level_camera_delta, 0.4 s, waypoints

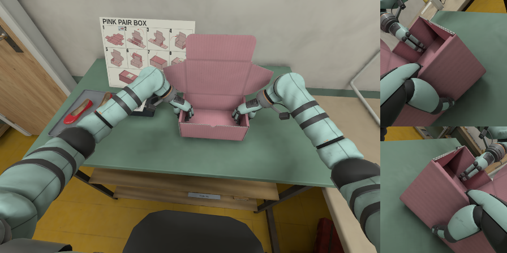R 194 514 392, 0 100 1, -100 0 9, 5, tips 13 29 104, 18 46 104, 4 47 103. L -32 518 413, -2 100 0, -100 -2 10, 5, tips 12 -31 104, 17 -48 103, 4 -49 104. Base. Head 6 50. Camera 1408, -1 81 59, 100 1 0

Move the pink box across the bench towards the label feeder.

R497500503500500502495t502520491i499495498m500500500 L498502503500500498495t501481492i500507497m500501499 B500500500
